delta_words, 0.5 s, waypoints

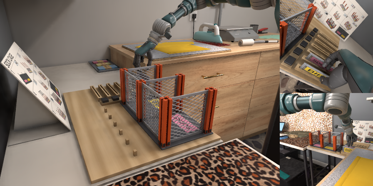R 18 290 1013, 1 100 1, -93 1 -38, 24, tips 14 27 125, 23 66 126, 6 66 125, -10 40 66, -22 39 60. Base. Camera 401, 0 39 92, 100 1 0

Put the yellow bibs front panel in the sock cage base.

R down 7 near 1 tipaway 0 close 3t501504500i501497500m500497500l500500500
